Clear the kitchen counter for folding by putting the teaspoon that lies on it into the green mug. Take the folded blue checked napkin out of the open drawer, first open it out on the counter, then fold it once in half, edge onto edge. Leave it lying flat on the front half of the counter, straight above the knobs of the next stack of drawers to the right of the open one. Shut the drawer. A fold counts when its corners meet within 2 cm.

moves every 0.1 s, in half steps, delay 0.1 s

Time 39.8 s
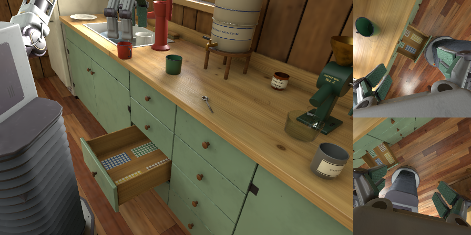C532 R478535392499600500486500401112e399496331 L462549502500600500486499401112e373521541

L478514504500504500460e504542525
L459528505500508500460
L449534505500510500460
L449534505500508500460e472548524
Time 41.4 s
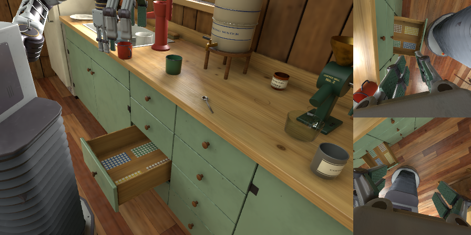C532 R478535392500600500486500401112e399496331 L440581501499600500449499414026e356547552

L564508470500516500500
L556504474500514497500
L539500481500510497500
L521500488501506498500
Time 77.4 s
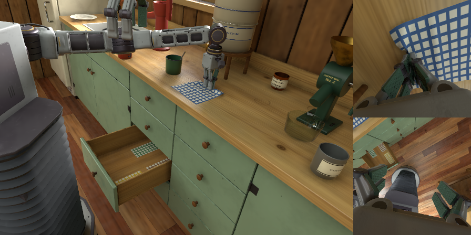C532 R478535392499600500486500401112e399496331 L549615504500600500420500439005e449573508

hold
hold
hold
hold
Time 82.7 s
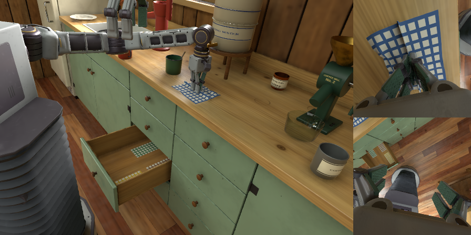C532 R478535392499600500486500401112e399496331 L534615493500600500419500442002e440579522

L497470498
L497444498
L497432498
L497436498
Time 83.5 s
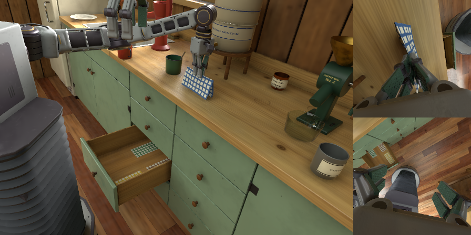C532 R478535392499600500486500401112e399496331 L534594493500600500419500442002e442571519

L496460499e506468492
hold
L498496499
hold
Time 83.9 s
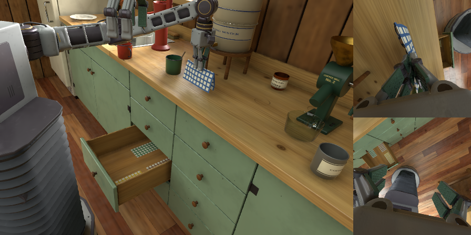C532 R478535392499600500486500401112e399496331 L534589493500600500419500442002e442567519

hold
hold
hold
hold
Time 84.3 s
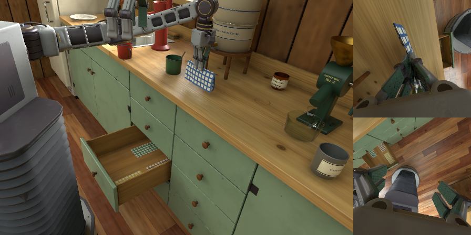C532 R478535392499600500486500401112e399496331 L534589493500600500419501442002e443567519

hold
hold
hold
hold
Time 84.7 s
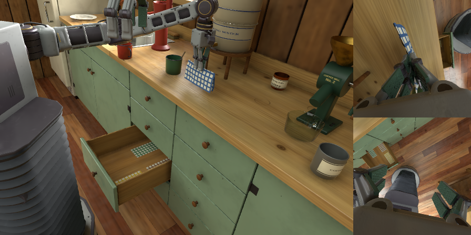C532 R478535392499600500486500401112e399496331 L534589493500600500419501442002e443567519

hold
L529498477508498489500
L562500456516498477500
L577502442523498472500
L577500445524498470500
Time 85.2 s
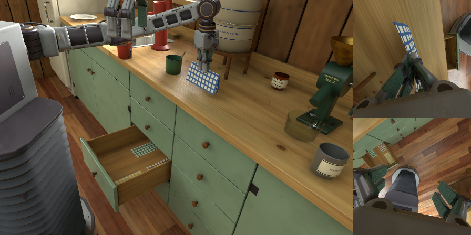C532 R478535392499600500486500401112e399496331 L542590487510599508420513442002e447566512

L576500447522498469500
L576498447522498469500
L576500447522498469500
L576500444522500469500
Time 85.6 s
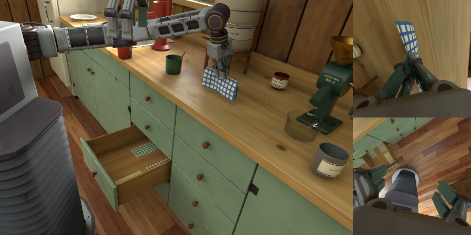C532 R478535392499600500486500401112e399496331 L561591475532591525427541445002e453565499

L570506447522500469500e521496431
L559512454522500469500
L531526468521498471500
L503538480517500473500
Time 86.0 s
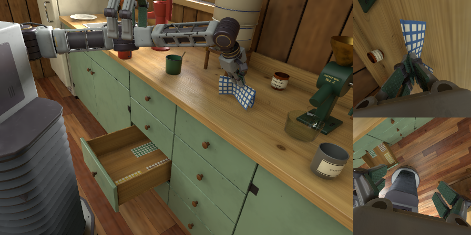C532 R478535391499600500486500401112e399496331 L573593466547580537436560452002e456566489

L480540483515500476500
L469534478515500479500
L464528471516500482500
L461524469514502481500
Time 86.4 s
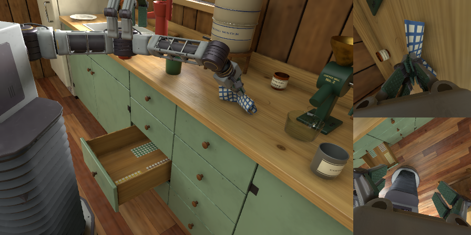C532 R478535392499600500486500401112e399496331 L569602462559566546447575459002e454572497

L462524470513500482500
L466524472513500485500
L467524474512500487500
L466524475511500485500
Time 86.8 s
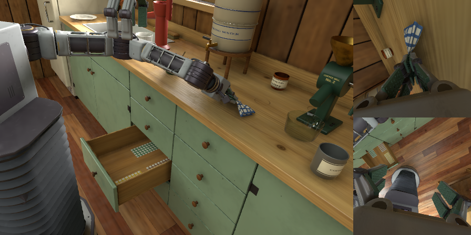C532 R478535392499600500486500401112e399496331 L562608456567554551457584467002e453576500

L468524476511498485500
L470524476512500487500
L480514483509500491500e505506486
hold
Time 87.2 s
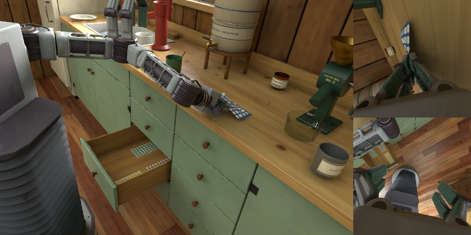C532 R478535392499600500486500401112e399496331 L555614452572543555466590474002e453578500

hold
hold
hold
hold
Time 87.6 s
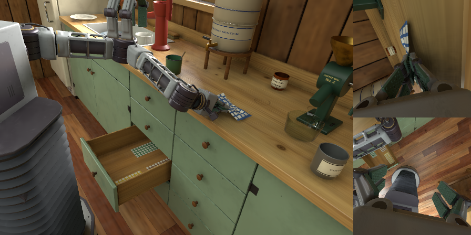C532 R478535392499600500486500401112e399495331 L555614452572542555466591474002e453578499

hold
L500494500
hold
L498496499
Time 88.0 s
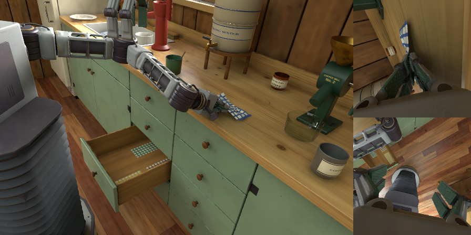C532 R478535392499600500486500401112e399495331 L556614452572542555466591474002e453578499

hold
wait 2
L498496499500500500518
hold
hold
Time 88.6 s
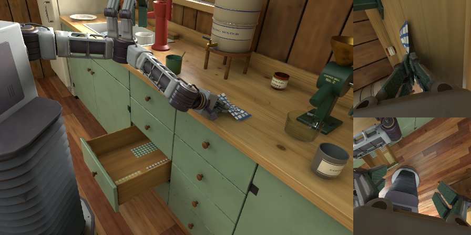C532 R478535392499600500486500401112e399495331 L556614452572542555466591474013e453578499

hold
hold
hold
L481496486
L464492474
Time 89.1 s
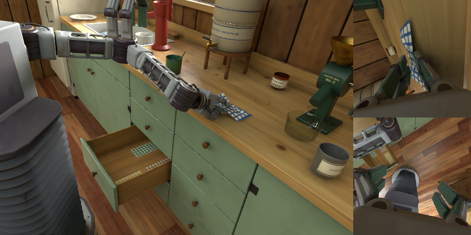C532 R478535392499600500486500401112e399495331 L555614452572542555466591474020e453578499

L458490467
L459486468
L461482469
L463480473
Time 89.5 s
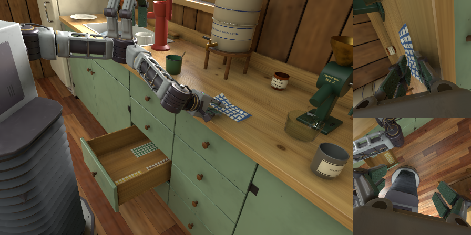C532 R478535392499600500486500401112e399495331 L546612444572542555466591475020e453578499

L476486482
hold
hold
hold
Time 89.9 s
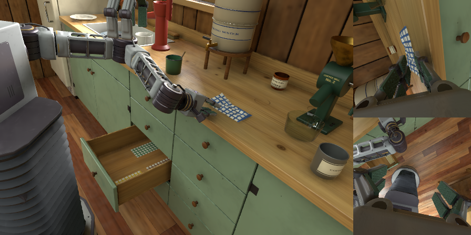C532 R478535392499600500486500401112e399495331 L543610442572542555466591474020e453578499

L507490520491500513480
L518484540480500525500e492486524
L523478554476500530500e490484527
Re508506503 L522482551476500530500e491486523
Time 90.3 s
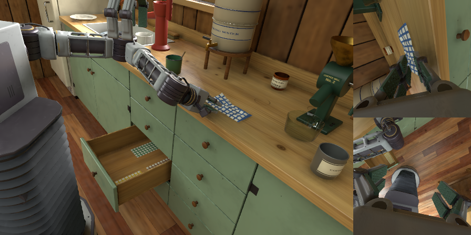C532 R478535392499600500486500401112e399495331 L546609448566555551456584467003e451576503

L522480551476500530500
L521486550476500530500
L522478548476502530500
L519480549476500530500
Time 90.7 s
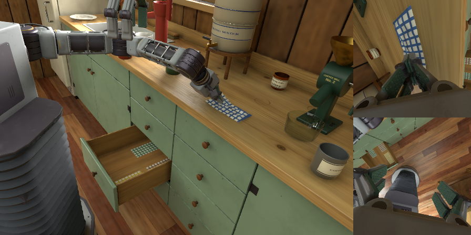C532 R478535392499600500486500401112e399496331 L551606459551576540440565454000e450573506

L521480550476500530500
L520482547476500530500
L520486544480500527500
L519488541481500526500
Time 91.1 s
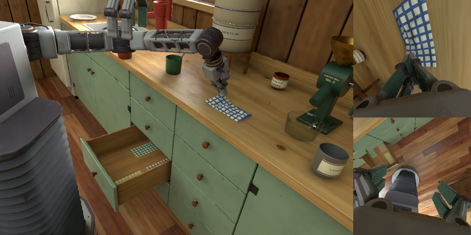C532 R478535392499600500486500401112e399496331 L556603469532591525428541444000e452570503

L517506535483500520500
L514530528487500515500
L513546519493500510500
L511550513496500505500
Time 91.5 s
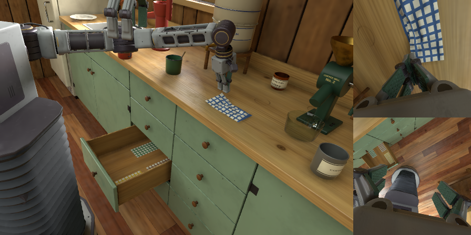C532 R478535392500600500486500401112e399496331 L561607477518597514423523441000e455569495

L504538505499500502500
L499516502
hold
hold
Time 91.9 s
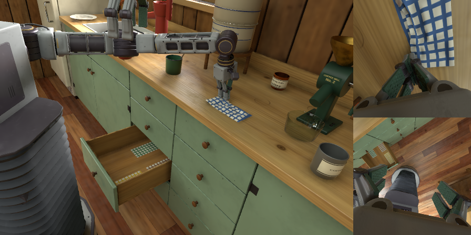C532 R478535392499600500486500401112e399496331 L562614478516598512422521440000e455571494

hold
hold
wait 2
L494496498
hold
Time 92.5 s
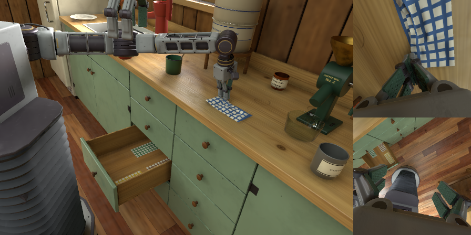C532 R478535392499600500486500401112e399496331 L562613478517598513423521440000e455571494

hold
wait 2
L497498498
L497500498
L497500498
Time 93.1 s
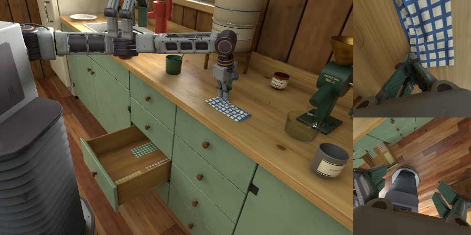C532 R478535392499600500486500401112e399496331 L562614478517598513423521440000e455572494

L496500499
L496502499
L496502499
L497500498
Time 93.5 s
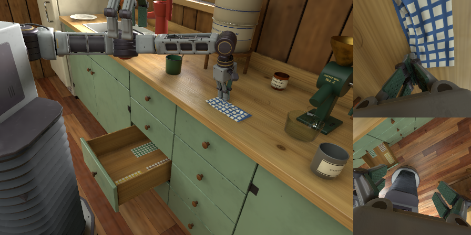C532 R478535392499600500486500401112e399496331 L562615478517598513423521440000e455572494

L497500498
L497500498
L496502499
L496504499
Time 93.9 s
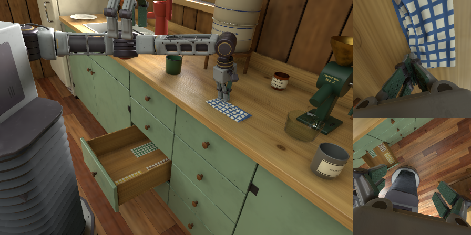C532 R478535392499600500486500401112e399496331 L562615478517598513423521440000e455573494

hold
L496496499
hold
hold
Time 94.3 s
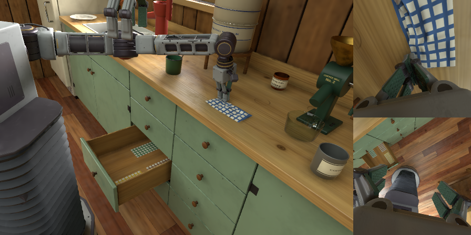C532 R478535392499600500486500401112e399496331 L562615478517598513423521440000e455573494

hold
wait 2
L495472496
L492448494501500498500
L482442484505500494500
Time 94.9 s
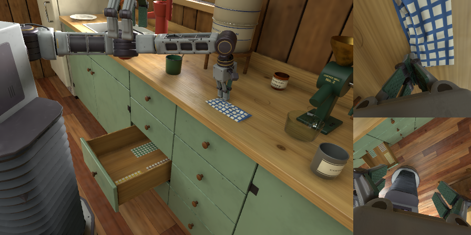C532 R478535392499600500486500401112e399496331 L561609477518598513423522440000e455571495

L470458476507500490500
L464468471509500487500
L459476465512500487500
L454484461513500485500
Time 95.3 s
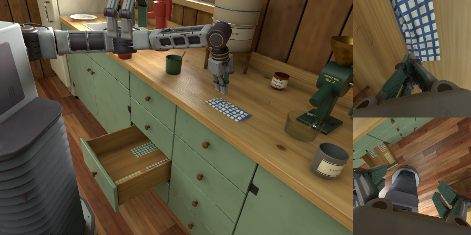C532 R478535392499600500486500401112e399496331 L555604472526595520425533442000e451572504

L450488456515500483500
L444486452514500481500
L445484453514500481500e491498519
L466490472e498494506
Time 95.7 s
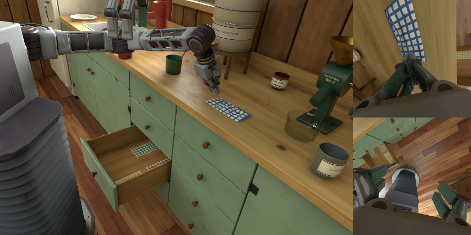C532 R478535392499600500486500401112e399496331 L544601463539587529431549447000e448573511

L488494489e504498495
Re508504503
L498498499
hold
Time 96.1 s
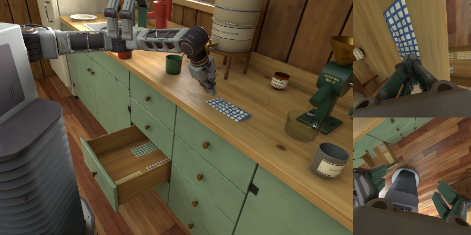C532 R478535392499600500486500401112e399496331 L543601462540587530431550447000e447572511

L499502502499500504526
L509502509489500515500
L515504516482500524500
L519508521477502528500
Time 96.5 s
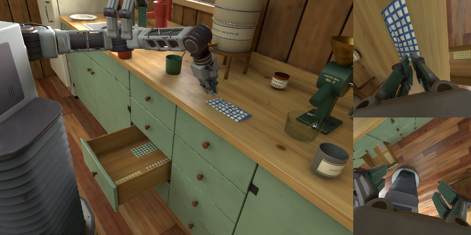C532 R478535392500600500486500401112e399496331 L545602464531592524427539444026e449572509

L519508519477502528500
L516508519477500528500
L515510516480500527500
L514524515481500526500
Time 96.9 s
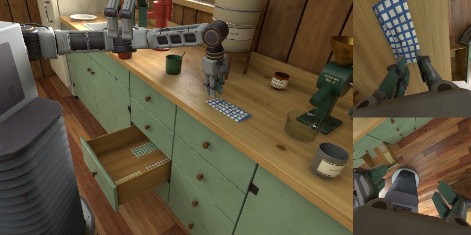C532 R478535392499600500486500401112e399496331 L549605468510599508421513440026e452571501

L510532510485500521500
L502522507490500510500
L499504502
hold
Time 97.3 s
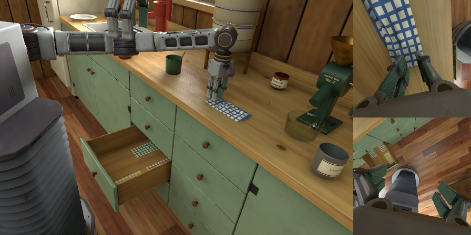C532 R478535392499600500486500401112e399496331 L551610470500600500420499440026e455571495

hold
hold
L498498496
L503504490
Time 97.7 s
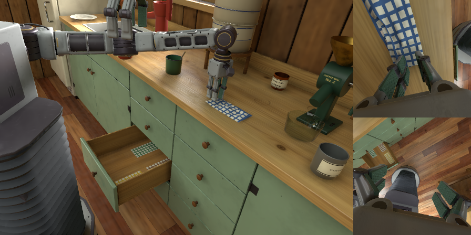C532 R478535392499600500486500401112e399496331 L551610470500600500420500440026e455571495

L509510484
L508516486502498501500
L501516491
L498510496
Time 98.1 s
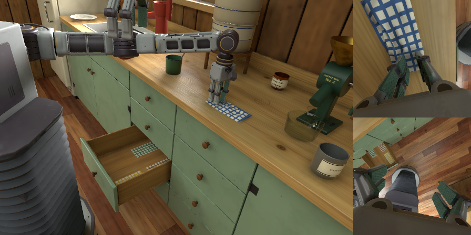C532 R478535391499600500486500401112e399496331 L553614467499600501421500439026e456571490

hold
hold
hold
hold
hold
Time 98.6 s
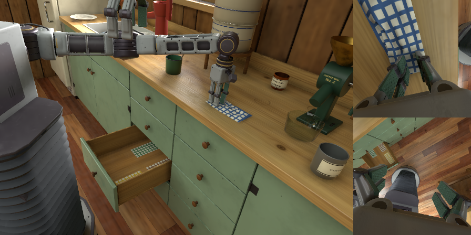C532 R478535392499600500486500401112e399496331 L553614467500600501421500439026e456572490

L496498499
L496500499
L496502499
hold
L494500498
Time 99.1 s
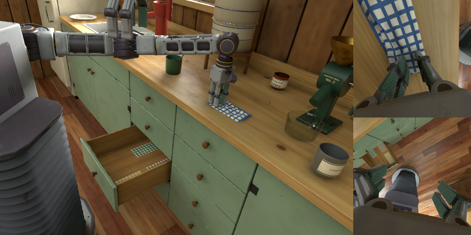C532 R478535392499600500486500401112e399496331 L553615467500600501421500439026e456572490

L496496499
hold
hold
hold
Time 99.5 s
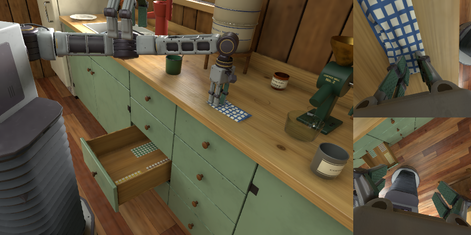C532 R478535392499600500486500401112e399496331 L553615468500600501421500439026e456572490

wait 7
L495496496500500500490
hold
hold
L496498499500500500496
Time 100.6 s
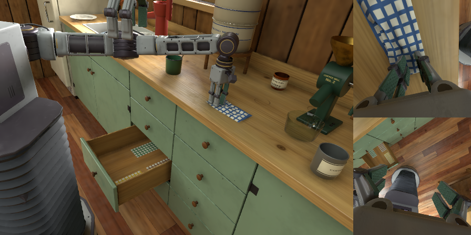C532 R478535392499600500486500401112e399496331 L553615467499600501421500439016e456572490

hold
hold
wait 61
L497496498501500498493
L497496498501500498493
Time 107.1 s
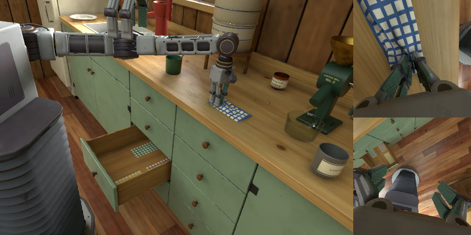C532 R478535392499600500486500401112e399496331 L553615467499600501421500439014e456572490

L496498499500500500494
hold
hold
hold
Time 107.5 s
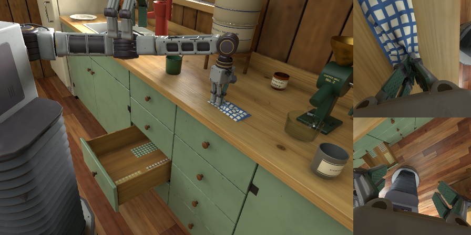C532 R478535392499600500486500401112e399496331 L553615467500600501421500439002e456572490

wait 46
L487494491
L477492484
L473494480
L470494480
